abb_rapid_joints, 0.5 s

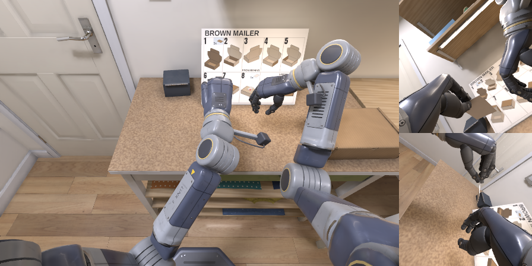R joints 13 51 1 82 39 -115 -62, 548 -210 945, 12 -4 -99, 36 93 0, 20, tips 15 29 125, 21 64 126, 4 64 125, -13 65 122, -27 67 109. L joints -58 25 13 103 -62 -50 38, 542 -62 1026, 82 -1 -57, -57 7 -82, 0, tips 15 -39 124, 20 -49 125, 4 -51 126, -13 -47 121, -27 -49 110. Torso joints 515. Base. Head 0 51. Camera 110 -1 1371, 63 0 -78, 0 -100 0
T_ROB_R: MoveAbsJ [13.1,51.5,1.1,81.9,39.4,-114.9,-62.3], vmax, fine, tool0;
T_ROB_R: g_MoveTo 19.8;
T_ROB_R: Set_thumb [14.9,29.4,124.6];
T_ROB_R: Set_index [21.2,64.2,125.6];
T_ROB_R: Set_middle [4.1,64.2,125.2];
T_ROB_R: Set_ring [-12.7,64.6,121.5];
T_ROB_R: Set_little [-27.1,67.0,109.1];
T_ROB_L: MoveAbsJ [-58.1,25.4,13.2,102.6,-62.1,-50.3,37.8], vmax, fine, tool0;
T_ROB_L: g_MoveTo 0.0;
T_ROB_L: Set_thumb [14.6,-39.0,124.1];
T_ROB_L: Set_index [20.4,-49.0,125.1];
T_ROB_L: Set_middle [4.5,-51.3,125.6];
T_ROB_L: Set_ring [-12.7,-47.5,121.2];
T_ROB_L: Set_little [-27.4,-48.8,109.6];
Set_torso [515.4];
Set_base [0.0,0.0,0.0];
Set_head [0.0,51.1];

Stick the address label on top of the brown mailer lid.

T_ROB_R: MoveAbsJ [13.2,51.4,1.2,81.8,39.5,-115.0,-62.5], vmax, fine, tool0;
T_ROB_R: g_MoveTo 20.2;
T_ROB_R: Set_thumb [15.2,29.5,123.9];
T_ROB_R: Set_index [21.2,64.1,125.6];
T_ROB_R: Set_middle [4.1,64.1,125.3];
T_ROB_R: Set_ring [-12.7,64.5,121.5];
T_ROB_R: Set_little [-27.2,67.7,109.1];
T_ROB_L: MoveAbsJ [-58.1,25.6,13.1,102.3,-62.3,-50.3,37.8], vmax, fine, tool0;
T_ROB_L: Set_thumb [16.5,-50.0,120.7];
T_ROB_L: Set_index [20.6,-46.3,123.7];
T_ROB_L: Set_middle [4.3,-48.1,124.0];
T_ROB_L: Set_ring [-12.6,-47.3,121.1];
T_ROB_L: Set_little [-27.5,-48.8,109.6];
Set_base [-0.1,-12.9,0.0];
Set_head [0.0,50.9];
